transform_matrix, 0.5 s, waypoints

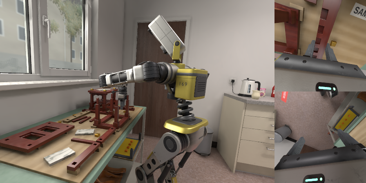R 300 -340 245, 0 0 -100, 20 98 0, 110. L 474 93 68, 0 0 -100, 61 -79 0, 34. Base. Camera -426 725 357, 74 -66 -13, -65 -75 5
right matrix: -0.980 0.199 -0.002 0.300 0.199 0.980 -0.001 -0.340 0.001 -0.001 -1.000 0.245; gripper: 0.110
left matrix: 0.790 0.613 0.001 0.474 0.613 -0.790 -0.003 0.093 -0.001 0.003 -1.000 0.068; gripper: 0.034
base: 0.000 0.000 0.000

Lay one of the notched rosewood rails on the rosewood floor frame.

right matrix: -0.980 0.199 -0.001 0.300 0.199 0.980 -0.001 -0.340 0.001 -0.001 -1.000 0.245
left matrix: 0.395 0.919 0.000 0.486 0.919 -0.395 -0.004 0.150 -0.003 0.001 -1.000 0.215; gripper: 0.000
